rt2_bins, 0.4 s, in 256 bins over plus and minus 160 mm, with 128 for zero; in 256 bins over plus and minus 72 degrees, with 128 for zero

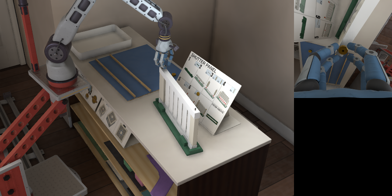R 662 -363 281, 0 0 -100, -98 -20 0, 20, tips 19 -18 147, 18 18 146, -18 18 146, -18 -18 147. Base. Camera -586 -1760 1404, 51 63 -58, 78 -63 0

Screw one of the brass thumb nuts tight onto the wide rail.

0 128 128 130 128 128 213 214 128 128 128 128 128 128 128 128 128 128 128 128 128 128 128
